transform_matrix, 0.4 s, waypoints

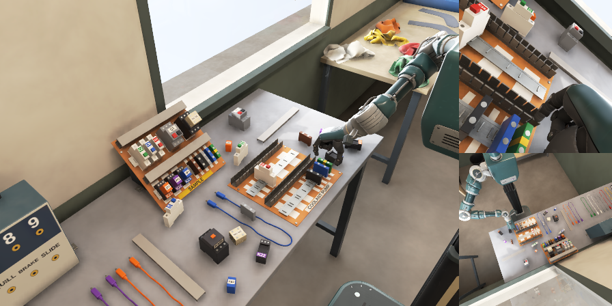R 379 -119 64, 0 0 -100, 100 2 0, 40, tips 15 9 124, 15 84 125, 6 43 69, -10 41 60, -22 40 54. Base. Camera 10 781 883, 51 -56 -65, -76 -65 -3
matrix: -0.022 1.000 0.002 0.379 1.000 0.022 0.004 -0.119 0.004 0.002 -1.000 0.064; gripper: 0.040; thumb: 0.015 0.009 0.124; index: 0.015 0.084 0.125; middle: 0.006 0.043 0.069; ring: -0.010 0.041 0.060; little: -0.022 0.040 0.054
base: 0.000 0.000 0.000

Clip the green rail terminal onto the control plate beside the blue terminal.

matrix: -0.018 1.000 0.004 0.379 1.000 0.018 0.001 -0.119 0.001 0.004 -1.000 0.065; gripper: 0.039; thumb: 0.015 0.010 0.124; index: 0.015 0.083 0.125; middle: 0.006 0.044 0.074; ring: -0.010 0.040 0.065; little: -0.021 0.039 0.059
